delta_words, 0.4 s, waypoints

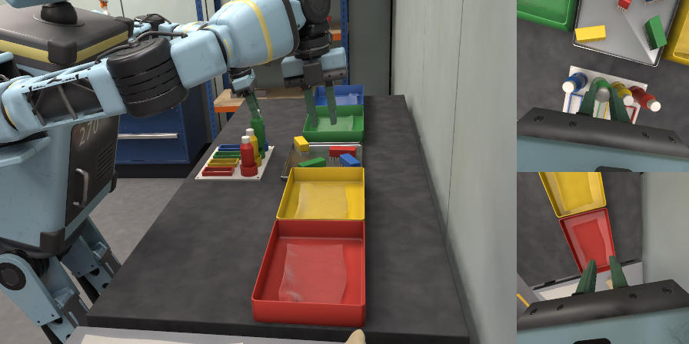R 97 299 922, 13 99 -3, 98 -13 -17, 24. L -44 458 1535, 27 96 -3, -16 1 -99, 23. Base. Camera 618, -3 39 92, 100 8 0

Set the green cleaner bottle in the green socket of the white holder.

R right 0 L left 12 down 2 away 2 tipaway 0 close 6 B500500500
